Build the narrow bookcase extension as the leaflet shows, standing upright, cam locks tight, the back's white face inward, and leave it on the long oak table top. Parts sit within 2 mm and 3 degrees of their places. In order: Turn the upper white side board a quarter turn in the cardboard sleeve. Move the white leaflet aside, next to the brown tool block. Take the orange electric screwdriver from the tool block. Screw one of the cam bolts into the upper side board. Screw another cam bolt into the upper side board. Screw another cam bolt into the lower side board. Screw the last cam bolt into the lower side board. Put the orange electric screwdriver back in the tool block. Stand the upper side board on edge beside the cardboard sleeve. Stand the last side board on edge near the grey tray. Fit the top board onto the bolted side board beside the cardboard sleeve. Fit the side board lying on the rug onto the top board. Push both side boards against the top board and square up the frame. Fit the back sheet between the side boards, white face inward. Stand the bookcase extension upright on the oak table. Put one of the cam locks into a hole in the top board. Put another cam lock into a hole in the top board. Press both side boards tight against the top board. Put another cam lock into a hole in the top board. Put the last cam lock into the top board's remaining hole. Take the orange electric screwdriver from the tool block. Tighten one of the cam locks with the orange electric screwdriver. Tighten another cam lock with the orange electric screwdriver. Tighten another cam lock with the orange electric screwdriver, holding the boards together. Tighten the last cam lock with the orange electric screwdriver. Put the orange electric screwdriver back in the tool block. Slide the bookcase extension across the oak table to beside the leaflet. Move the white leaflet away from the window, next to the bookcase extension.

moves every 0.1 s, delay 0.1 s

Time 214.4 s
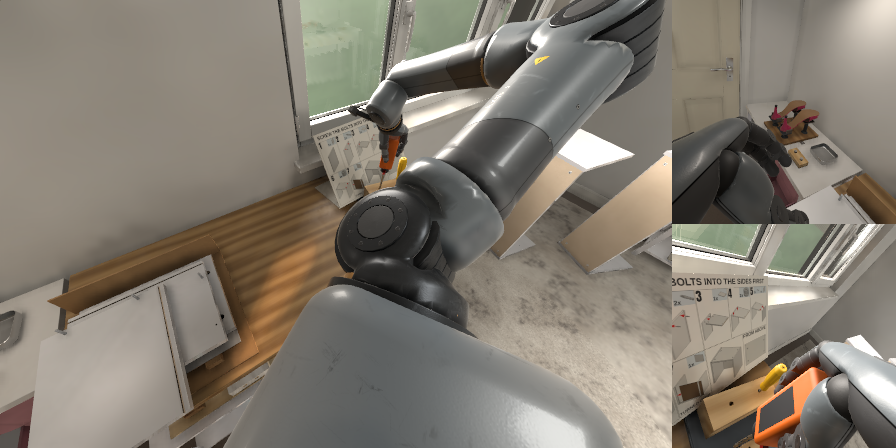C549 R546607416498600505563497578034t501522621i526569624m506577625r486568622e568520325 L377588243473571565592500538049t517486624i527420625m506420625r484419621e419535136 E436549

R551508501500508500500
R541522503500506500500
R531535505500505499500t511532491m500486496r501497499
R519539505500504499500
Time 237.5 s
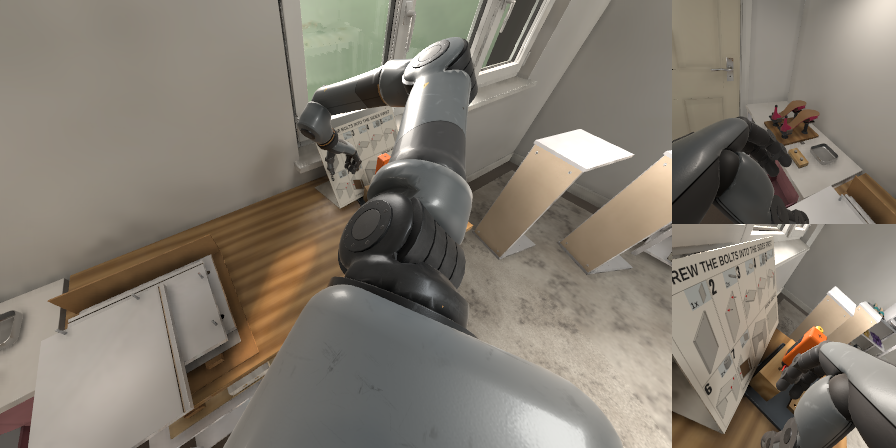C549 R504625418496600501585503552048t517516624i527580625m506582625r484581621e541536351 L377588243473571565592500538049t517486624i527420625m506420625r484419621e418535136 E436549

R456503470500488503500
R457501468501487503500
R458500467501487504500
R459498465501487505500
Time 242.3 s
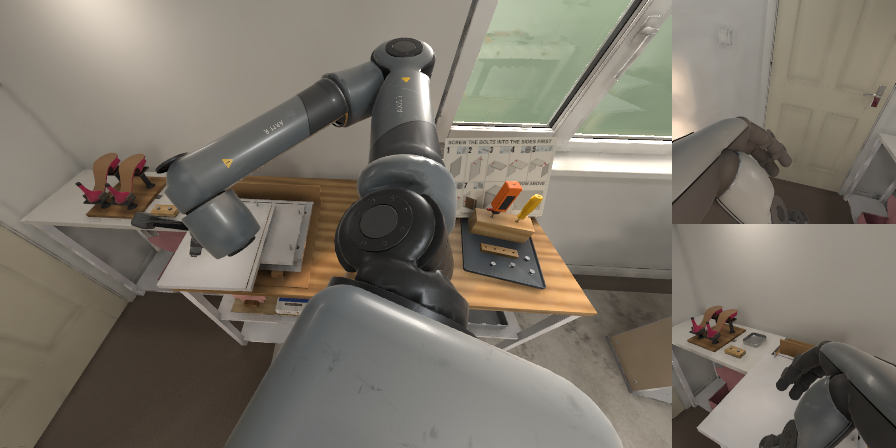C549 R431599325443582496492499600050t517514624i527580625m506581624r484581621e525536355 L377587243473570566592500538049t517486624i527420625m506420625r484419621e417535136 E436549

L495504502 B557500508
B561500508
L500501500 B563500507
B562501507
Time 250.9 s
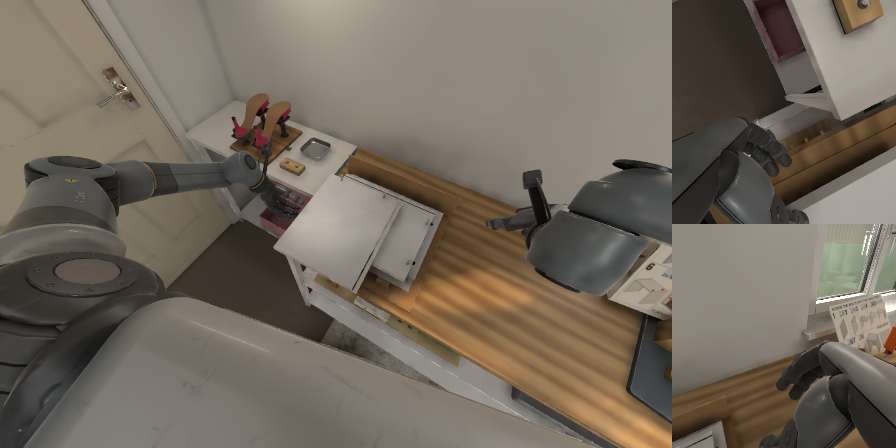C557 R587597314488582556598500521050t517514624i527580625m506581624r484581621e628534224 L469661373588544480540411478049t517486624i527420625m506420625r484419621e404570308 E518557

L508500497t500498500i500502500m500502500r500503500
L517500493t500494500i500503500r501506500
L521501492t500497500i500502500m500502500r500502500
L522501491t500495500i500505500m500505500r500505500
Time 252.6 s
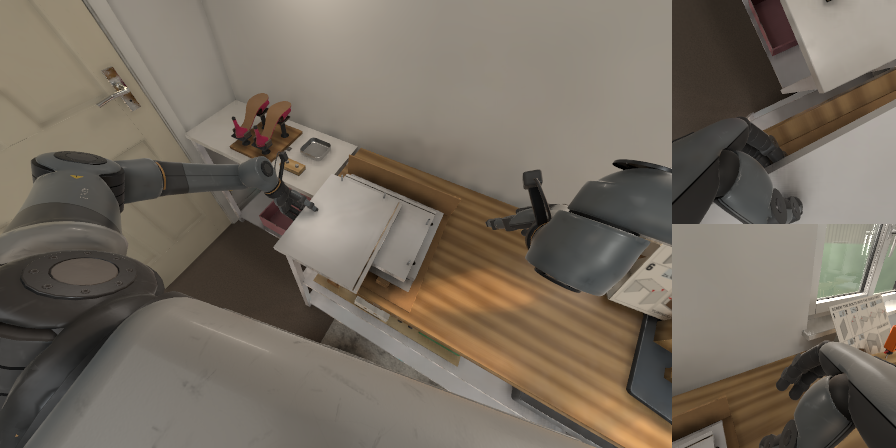C557 R587597314488582556598500521050t517514624i527580625m506581624r484581621e628534223 L481661368587544480540411478020t517472624i525435625m506436625r485430621e406570310 E518557

Lm500506500
Lm500506500
Lt500494498i500504499m500503498r500502499
Lt502480494i499511497m500506496r500503499
Lt503468488i499518494m500510494r500505499
Lt503474491i499514495m500509496r500503499
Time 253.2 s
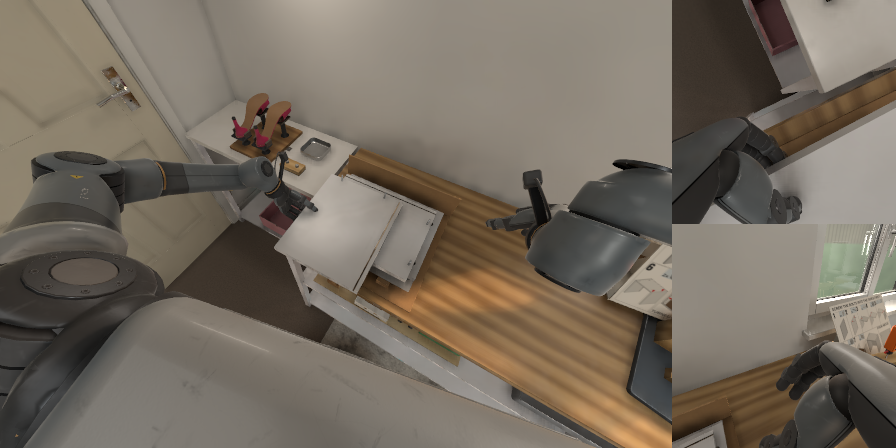C557 R587597314488582556598500521050t517514624i527580625m506581624r484581621e628534223 L481661368587544480540411478017t517470623i525435624m506438625r486432621e406570310 E518557

Lt503478493i499513496r500502500
Lt503476491i499515495m500511496r500502500
Lt504472489i499517494m500512495r500502500
Lt504469486i498519493r500503499
Lr500503499
L500500500m500513494
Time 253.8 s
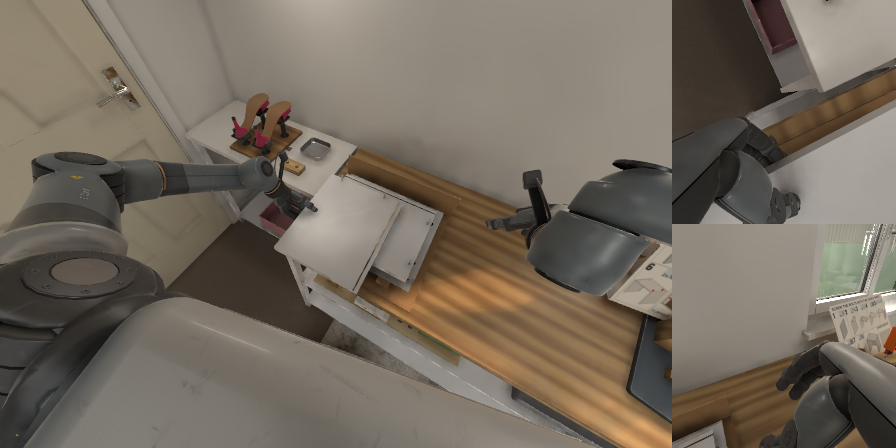C557 R587597314488582556598500521050t517514624i527580625m506581624r484581621e628534223 L481660368588544480539411478014t517468623i525436624m506438625r486437620e406570310 E518557

L501492500502500503500
L501480500504500506500
L502466500506500509500
L503458498507500511500e495456504
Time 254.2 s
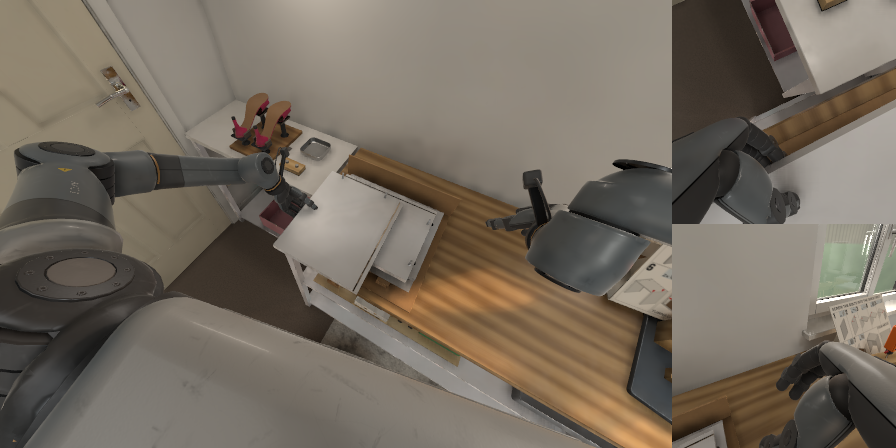C557 R587597314488582556598500521050t517514624i527580625m506581624r484581621e628534223 L482655367585549482544414475014t517467622i525435624m506438625r486437620e405566310 E518557

L504452498507500512500
L505450498507500513500
L506452497508500514500
L508453496508501514500
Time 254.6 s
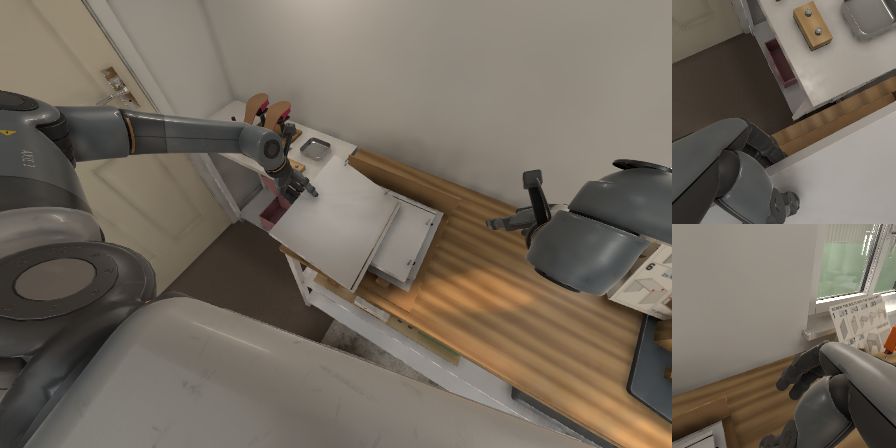C557 R587597314488582556598500521050t517514624i527580625m506581624r484581621e628534223 L483636366575566488559427467013t516467622i525436624m506438625r486437620e403549311 E518557

L511454495508501514500
L512456494508500515500
L513460493508500515500
L514464493508500514500
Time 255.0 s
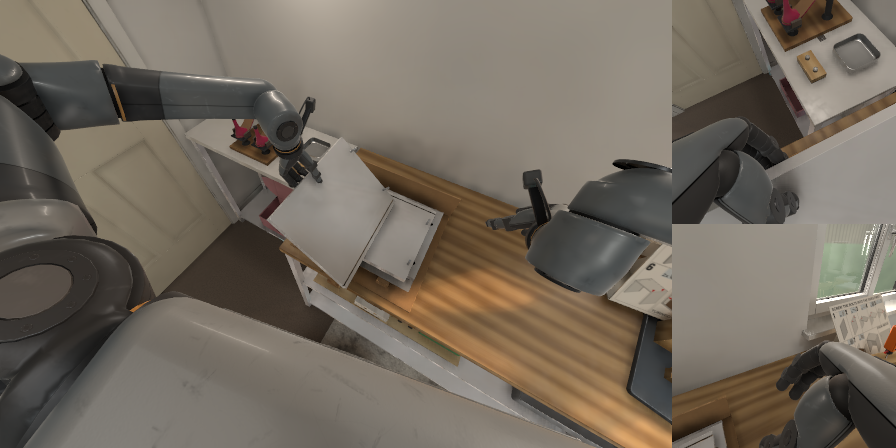C557 R587597314488582556598500521050t517514624i527580625m506581624r484581621e628534223 L487618364558581497573446459013t516467622i525437624m506438625r486437620e405538312 E518557

L515467492508500514500
L516470491508500514500e524484513
L517474490508500514500e528484514
L518477490508500514500t507470487r500503500e532488515
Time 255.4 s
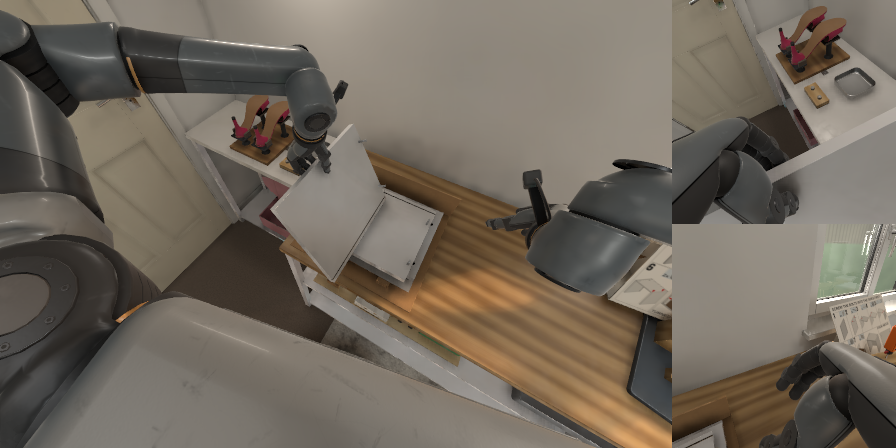C557 R587597314488582556598500521050t517514624i527580625m506581624r484581621e628534223 L494605361540591507583468454012t515467622i525438624m506439625r486437620e414532317 E518557

L518480489508500514500e533489514
L517482489508500513500e535489512
L508485490507500512500e526489507
L495487491506500510500t506469486m500511495r500503499e513491501
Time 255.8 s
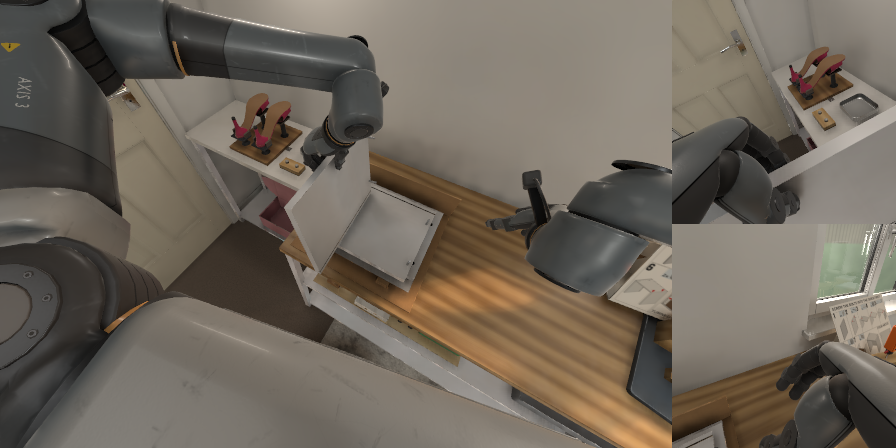C557 R587597314488582556598500521050t517514624i527580625m506581624r484581621e628534223 L500598357520596518587491451012t516468623i525439623m506439625r486439620e428528323 E518557

L475490493503500506500e486490491
L457494495
L449496497
R497501499t500501500r500499500 L448497497
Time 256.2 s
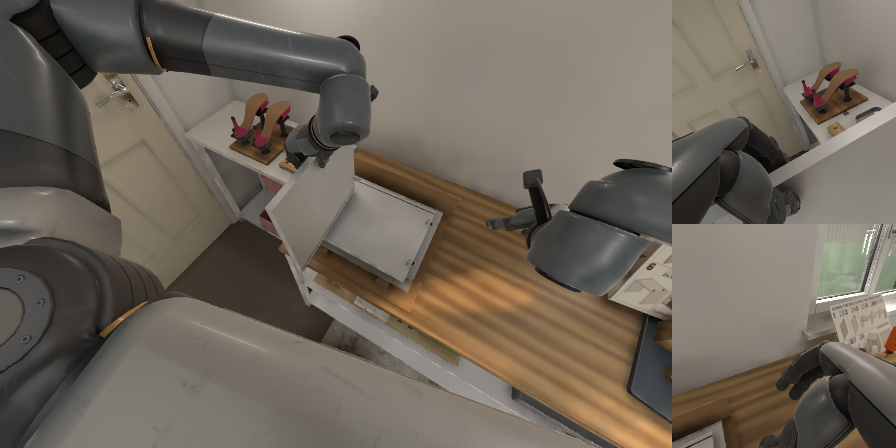C557 R587597314488582556598500521050t517514624i527580625m506581624r484581621e628534223 L487596355512597522587500451012t517468623i525439624m506439625r486439620e423525320 E518557

R494508500499500500500i500499500m500499500 L450497498500499500500
R491517501497500499500t500502500i500498500m500497500r500497500 L452497498
R485527503495500499500t500503500m500499500 L452496498
R479534504493499499500t500510499i500495499m500498499r500496500 L451496498
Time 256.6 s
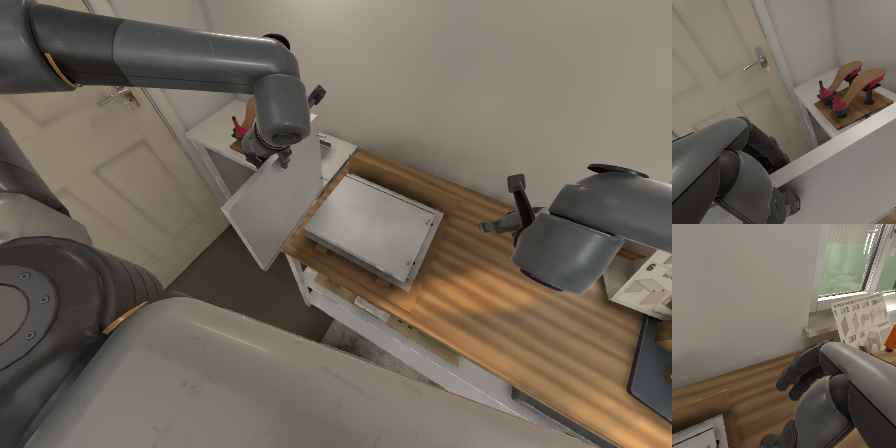C557 R584601315489584553598499521048t517515624i526579625m506579624r485579621e629536227 L466595355512597523587500452012t517468623i525439624m506440625r486440620e405525307 E518557

R475538504492499498500t500501500i500499500m500499500 L450497498500499500500
R473539504492499498500t500507499i500495499m500497500r500496500 L450497498
R473540504492499498500t500499500i500499500m500499500 L451497497
R474541504492500498500t500502500i500496500m500496500r500497500 L452496497
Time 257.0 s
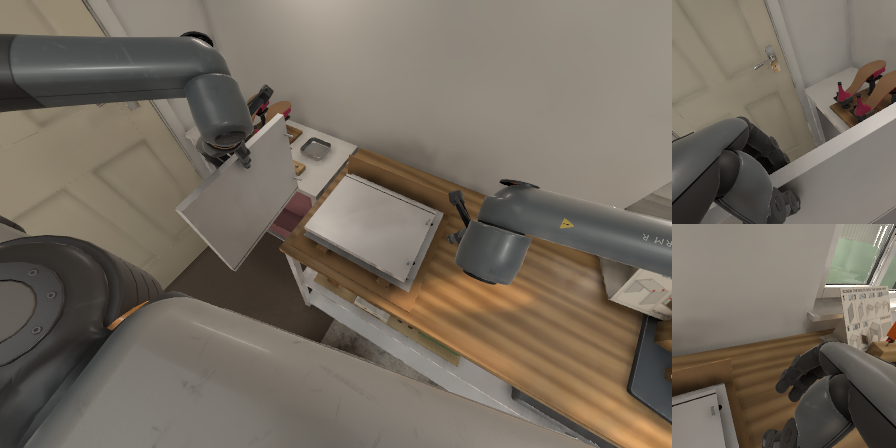C557 R573618317490590542597500523039t517520623i526575624m506577624r485575621e627550246 L444595354512597523588500452012t517468623i525439624m506439625r486440620e391526287 E518557

R474541505492500498500i500500501m500499500 L452496497500499500500
R474540505492499498500t501508499i500496500m500498500r500497500e477524534 L452496498e490506455
R476537504492499499500t500500501i500498500m500499500e477514531 L455497499
R479533504493499499500t500501501i500497500m500496501r500498500e477509528 L460496499
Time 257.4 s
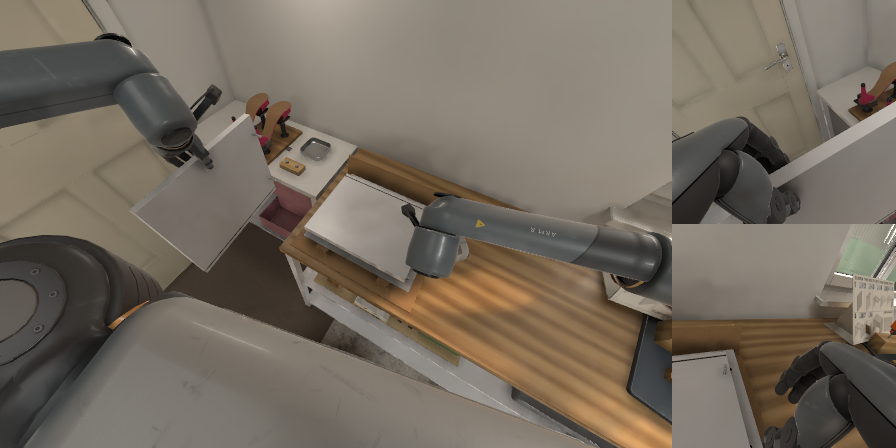C557 R561636319493595530597499524033t517524623i526572625m506575624r485572621e617563262 L422595354512597523588500453012t517468623i525439624m506439625r486440620e384527266 E518557

R484525503495499499500i500498500m500496500e481504522 L470497498
R490518501497500500500t500502500m500499500e485498517 L481496498
R496510500498500500500t500501500m500498500 L492496498
L499496498
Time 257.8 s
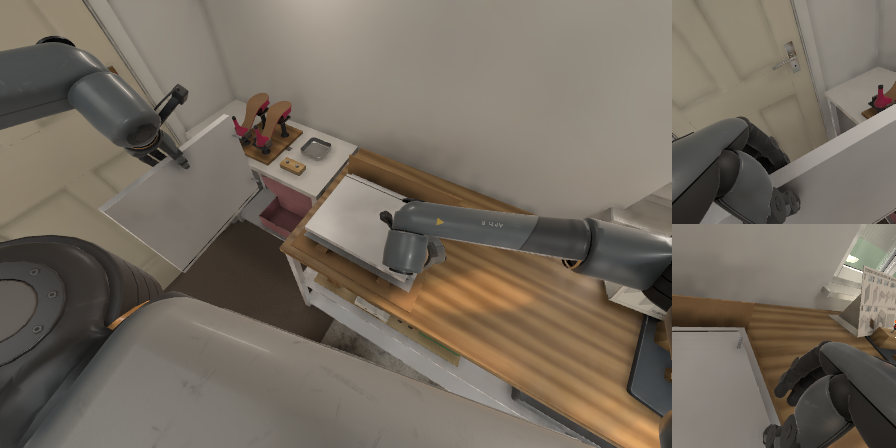C557 R555646320494597524597500524031t517524624i526570625m506572624r485571621e609566272 L410595354512597522588500453012t517468623i525439624m506439625r486440620e384529256 E518557

hold
hold
hold
hold
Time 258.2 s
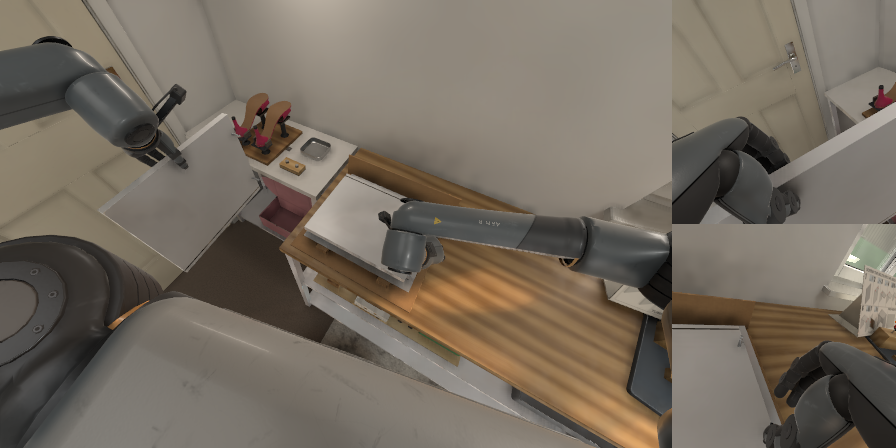C557 R555646320494597523597500524030t517524624i526570625m506570625r485571621e608566273 L410595354512597523588500453012t517468623i525439624m506439625r486440620e383529255 E518557

R501500498 L501496498
R502499497 L502496497
hold
hold
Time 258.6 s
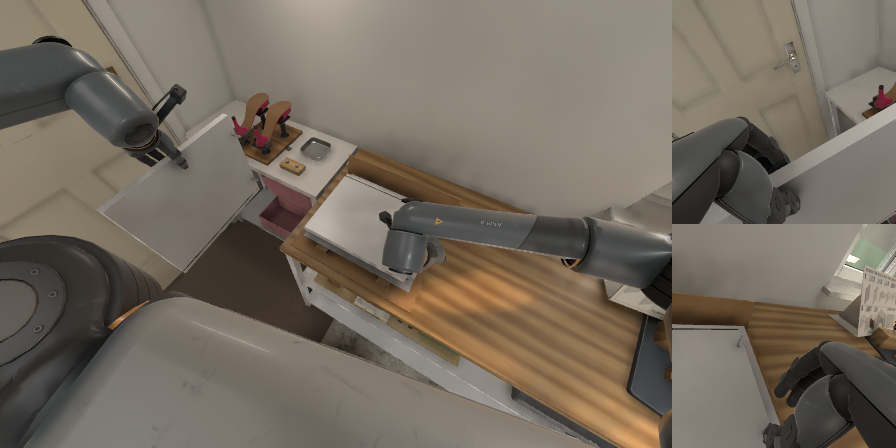C557 R555646319494597523597500524030t517524624i526570625m506570625r485571621e608566273 L411595353512597523588500453012t517468623i525439624m506439625r486440620e384529255 E518557

hold
hold
R500508499t500501500i500499500m500499500r500498500
R500516499t500503500i500497500m500497500r500497500 Li499515494m500510496r500502499
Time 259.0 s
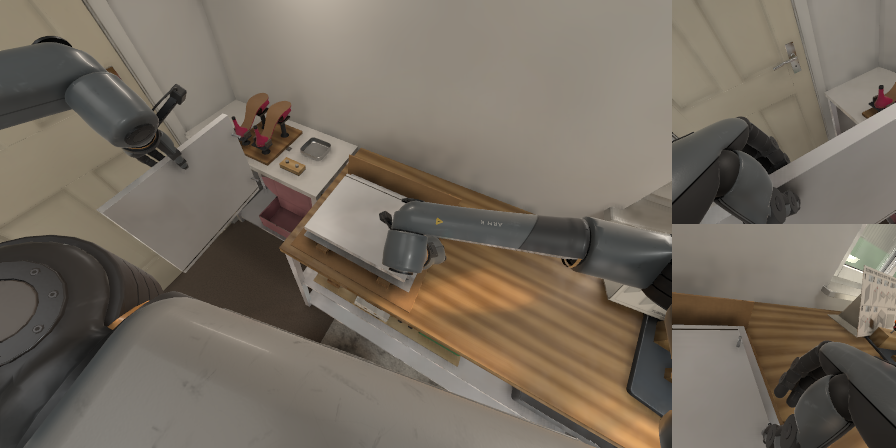C557 R555646320494597523597500524030t517524624i526570625m506570625r485571621e608566273 L411595353512597523588500453012t517468623i525439624m506439625r486440620e384529255 E518557

R501520499t500504499i500498500m500499500
R502521499t500509498i500496499m500497499r500497500
R501519499t500502500i500499500m500499500
R501516500t500506499i500496499m500497499
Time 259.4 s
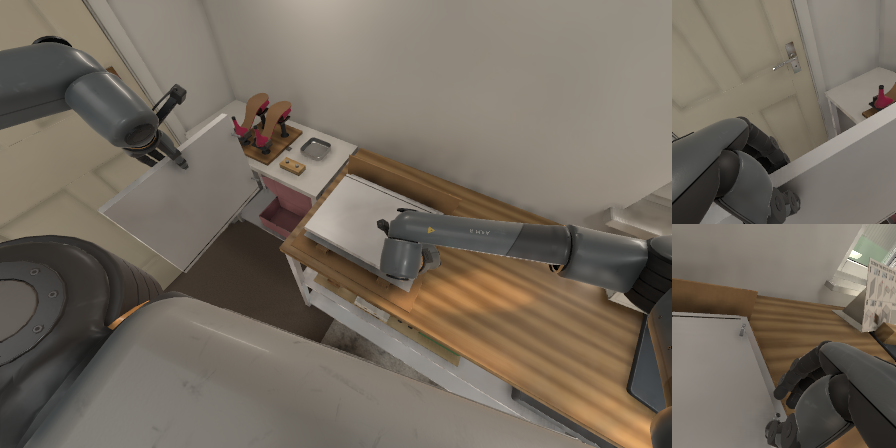C557 R555654319494597523597500524021t517530623i525567624m506568624r486567621e607569273 L411595353512597523588500453012t517468623i525439624m506439625r486440620e384529255 E518557

R500510499t500497501i500500501m500499501
Rm500499500
hold
Rt500502500i500497500m500497500r500496500
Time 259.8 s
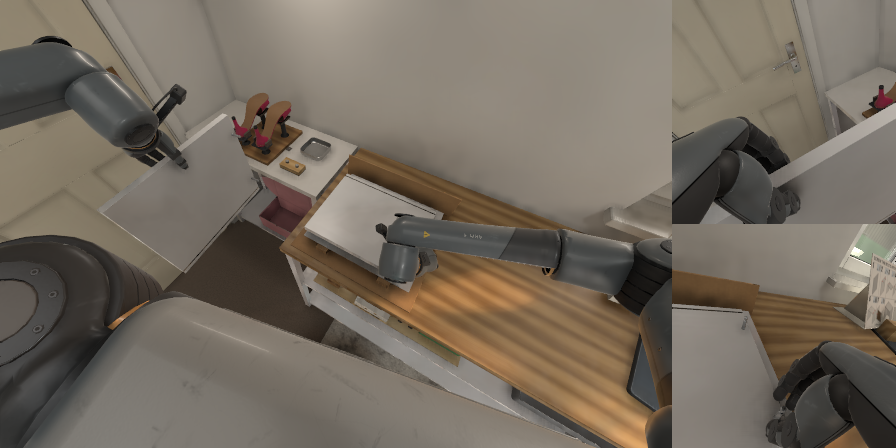C557 R555658319494597523597500524021t517528624i525566625m506566625r486566621e605572273 L411595353512597523588500453012t517468623i525439624m506439625r486440619e384529255 E518557

Rt500505500i499494500m500495500r501494500
Ri499494500
Rt500504500i499494500m500495500r501494500
Rt500504500i499493500m500495500r501494500
Rt500504500i499493500m500495500r501494500
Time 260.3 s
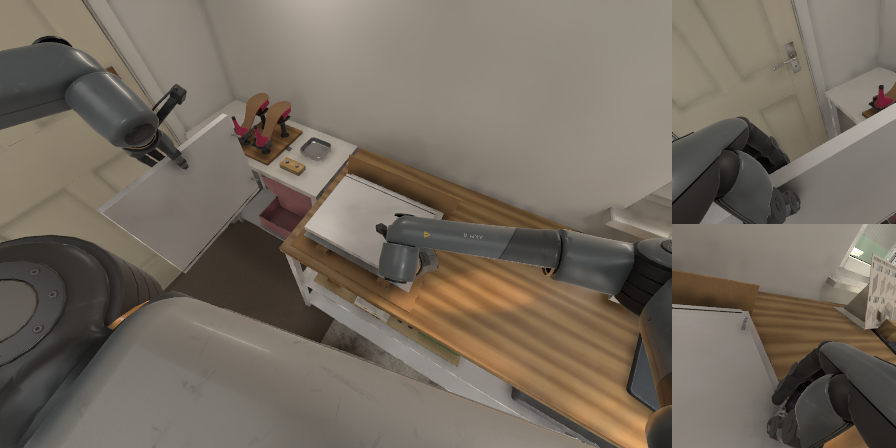C557 R555658319494597523597500524011t517533624i525560625m506561625r486560621e605572273 L411595353512597523588500453012t517468623i525439624m506439625r486440619e384529255 E518557

R501501499t500504500i499493499m500495500r501494499
Rt500504500m500495500r500495499
R501501498t500504500i500498499m500495500
R501501491t500505500
